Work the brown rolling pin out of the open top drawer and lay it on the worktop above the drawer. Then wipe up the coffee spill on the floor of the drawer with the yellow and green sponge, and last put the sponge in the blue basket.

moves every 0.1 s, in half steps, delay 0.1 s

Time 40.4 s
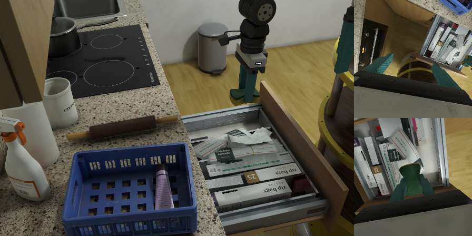C538 R541664475494600497478502597036e574515490 L574594380500600500464500593110e653491402

R454438421497500505500
R450444420497500505500e514492483
R446452417497500505500e502500480
R442460416494500507500e496508471
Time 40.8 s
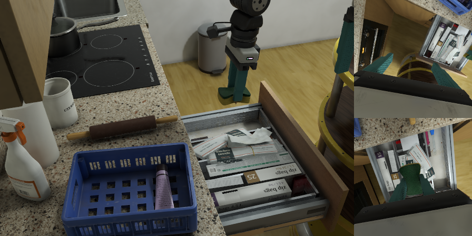C538 R529651458490599495478503597036e580510485 L574594380500600500464500593110e653491402

R441468414494500507500
R438474415496500507500
R434480414496500507500
R433488414494498507500
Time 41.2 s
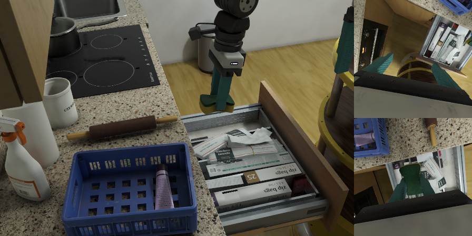C538 R516644438486599492477505597036e579513477 L574594380500600500464500593110e653491402

R433492414494500507500
R433494414496500507500
R433496414496500507500
R433496414494500507500
